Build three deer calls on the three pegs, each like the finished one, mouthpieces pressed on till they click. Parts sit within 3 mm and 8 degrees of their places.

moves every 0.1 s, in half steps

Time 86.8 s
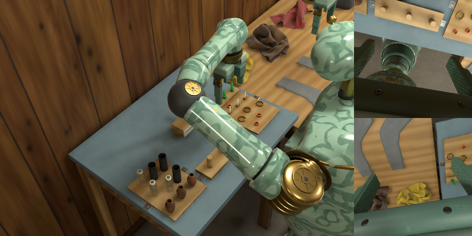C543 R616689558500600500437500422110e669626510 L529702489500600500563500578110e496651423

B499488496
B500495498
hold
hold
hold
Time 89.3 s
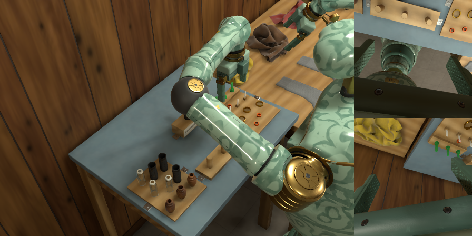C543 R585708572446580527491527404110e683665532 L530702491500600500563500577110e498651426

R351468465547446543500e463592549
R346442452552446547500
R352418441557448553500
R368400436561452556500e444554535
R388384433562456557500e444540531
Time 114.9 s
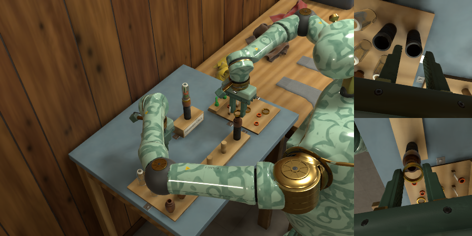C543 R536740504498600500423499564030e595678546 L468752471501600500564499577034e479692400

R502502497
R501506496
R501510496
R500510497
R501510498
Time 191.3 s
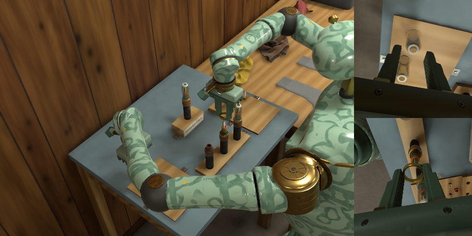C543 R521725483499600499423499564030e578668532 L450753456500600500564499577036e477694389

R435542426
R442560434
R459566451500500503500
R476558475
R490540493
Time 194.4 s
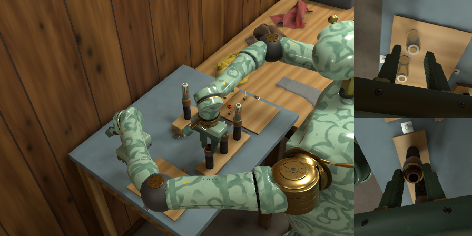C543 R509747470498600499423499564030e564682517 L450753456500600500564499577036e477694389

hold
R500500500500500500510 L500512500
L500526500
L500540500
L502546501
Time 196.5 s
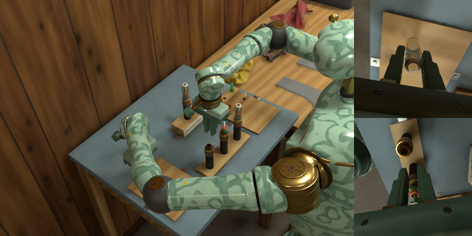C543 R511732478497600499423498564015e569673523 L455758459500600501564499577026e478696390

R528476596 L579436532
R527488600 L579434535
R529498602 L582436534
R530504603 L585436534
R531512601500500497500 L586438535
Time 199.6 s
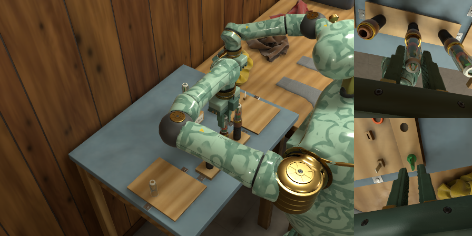C543 R537755571498600499423499564015e606685550 L523735487500600500564500576026e488676424

L500506500
L500506500
L501508498
L501512498
L501514498
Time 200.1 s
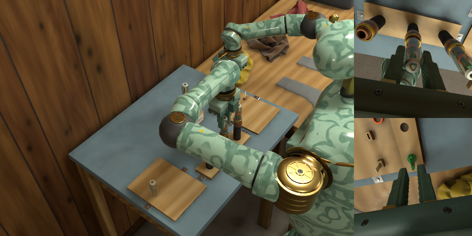C543 R537755571498600499423499564015e606685550 L523736487500600500564500577026e488677424

L501514498
L501516498
L501518498
hold
hold
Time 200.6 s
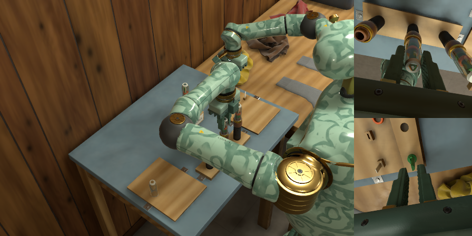C543 R537755571498600499423499564015e606685550 L523737487500600501564500577026e488678424

hold
R497516500500498500500 L500506500
R497532500 L500500500500500500510
R498536499
R501526498 L501500498
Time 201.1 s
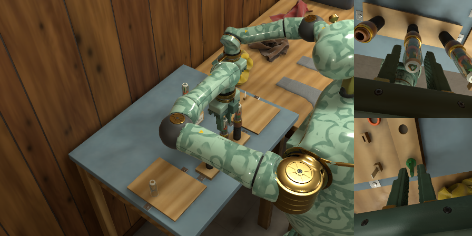C543 R537761571498600499423499564015e604688550 L523738487500600500564500577036e488678424

R501514498502500501500
R501504498
hold
R500498500500500500485
hold
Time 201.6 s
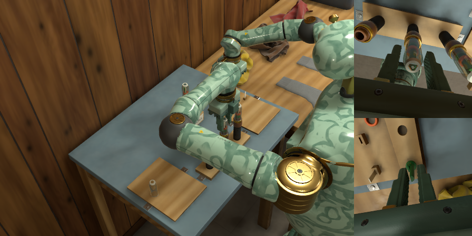C543 R537763571498600499423499564005e604689550 L523738487500600501564500577036e488678424

hold
hold
R501496498 L500496500
R501482498 L500478500
R500462500 L501454498
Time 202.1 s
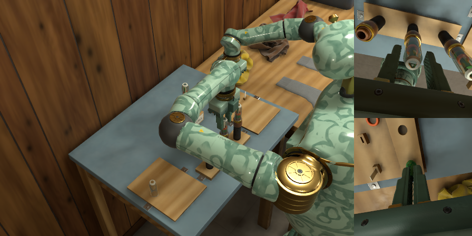C543 R537760571498600499423499564004e605688550 L523735487500600501564500577036e488677424

R501432498 L496424495
R500414493 L486410489e499448482
R492420461 L456434469
R479440424 L424474445498498499500
R472458404501500498500 L409506431
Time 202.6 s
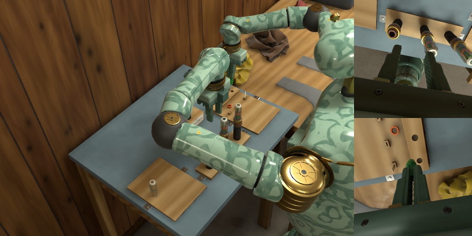C543 R534742560498600500423498564004e606678550 L512720479500600501564499577036e485667415

R471462398 L405518431498500499500
R474468398 L409526434e470536417
R474468398 L411528435
R473472400 L411532435
R471472398 L411534435
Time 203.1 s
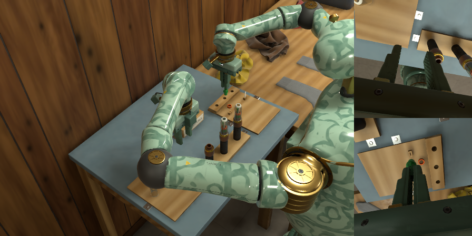C543 R527734534498600500423499564004e599673547 L487728462501600500564499577036e477675392

R472474394 L411536433
R472474394e449498471 L412536434
R473476397e447498467 L414538438
R473480397500502500500 L418540443
R471480396 L433534452
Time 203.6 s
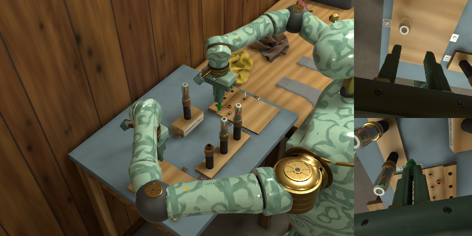C543 R519728506499600500423499564004e586670539 L464738446501600500564499577036e476684376

R471482396 L455526466
R471486396499500502500 L478514483
R473492397
R473502397
R473512402
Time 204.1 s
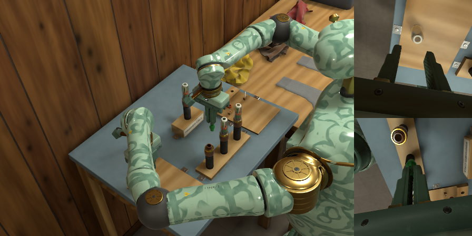C543 R511726478499600499423500564004e570669524 L460741443500600500564500577036e477686373

R482522431500500503500
R490528460
R496520485
hold
hold
hold
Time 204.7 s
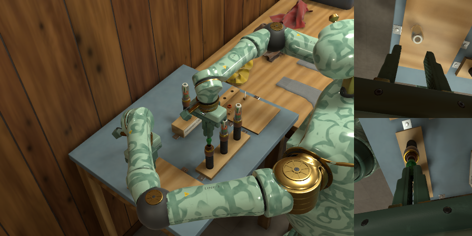C543 R508731470498600500424499564004e565672517 L460740443500600500564500577036e477686373

hold
R500504500500498500500
R500508500
R500508500
R502506501
R503506500
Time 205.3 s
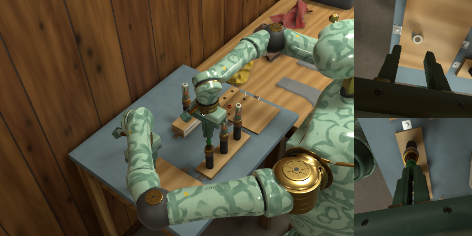C543 R508733471498600499423499564004e565673517 L460741443500600500564500577036e477686373

R503508500
R500510500
R500508500
R501508498
R501508498
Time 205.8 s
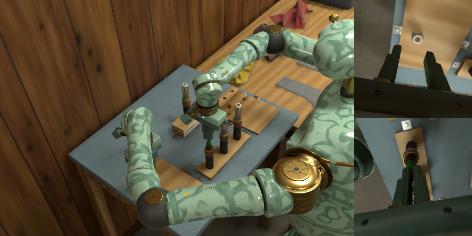C543 R508735471498600500423499564004e565675517 L460741443500600500564500577036e477686373

R501508498
R500506500
hold
hold
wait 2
R501500498500500500510
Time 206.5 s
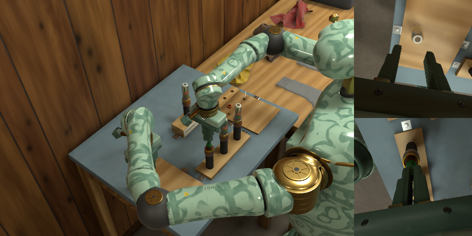C543 R508737471498600499423499564004e564676517 L460740443500600500564500577036e477686373

hold
hold
R502498501
R502494501
R502480501
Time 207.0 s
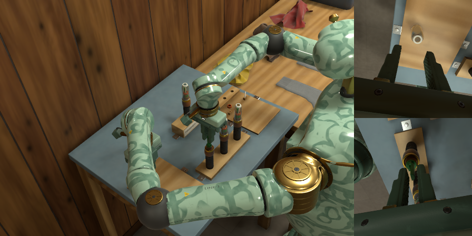C543 R508736471498600499423499564014e565676517 L460741443500600500564500577036e477686373

R502460501
R506434509
R513418522
R525432549
R537458578e550482560
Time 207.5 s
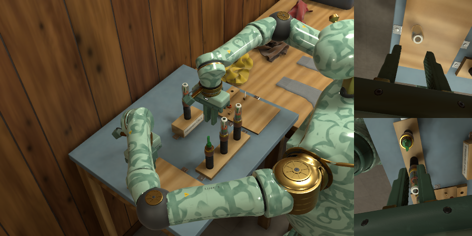C543 R512719478497600500423498564014e569666521 L460740443500600500564500577036e477686373

R543486595e560496570
R545508597e562506567
R546520595500500497500
R546532592
R543536593
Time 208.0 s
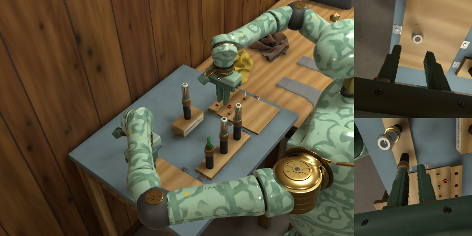C543 R524723503498600499423499564014e586667538 L460740443500600500564500577036e477686373

R541540591
R543542590500502500500
R544544588
R542546584
R541550586
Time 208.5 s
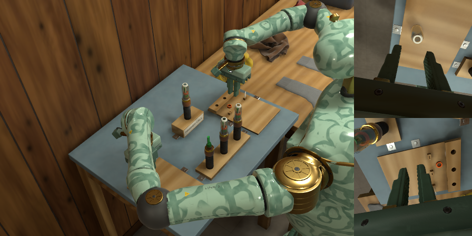C543 R535735527498600499423499564014e603673549 L460740443500600500564500577036e477686373

R539550585
R539552585
R540552583500500500500
R540554583
R537556578
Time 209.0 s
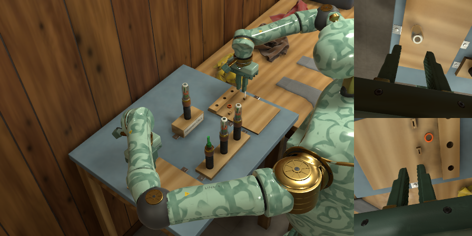C543 R545750549498600499423499564014e616680553 L460740443500600500564500577036e477686373

R535558574
R526548555501500498500
R518534533
R508518516
hold
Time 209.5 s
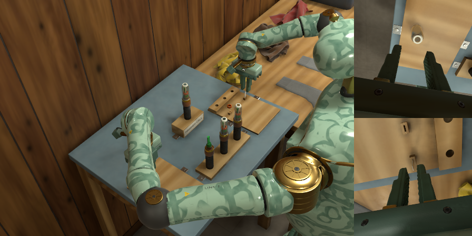C543 R550759560498600499424499564014e620685553 L460740443500600500564500577036e477686373

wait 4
R500498497
hold
hold
hold
R503508500
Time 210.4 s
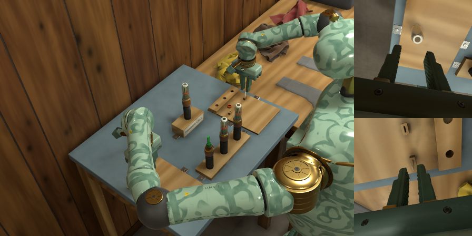C543 R550759560498600500424499564014e620685553 L460740443500600500564500577036e477686373

R503516500
R502518501500498500500
R500514500
hold
R501502498
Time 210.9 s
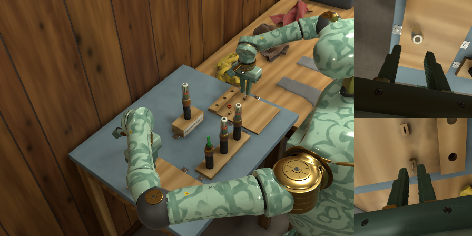C543 R550763560498600499423499564014e620687553 L460741443500600500564500577036e477686373

hold
R500500500499500502486
hold
R503498500500500500500
hold
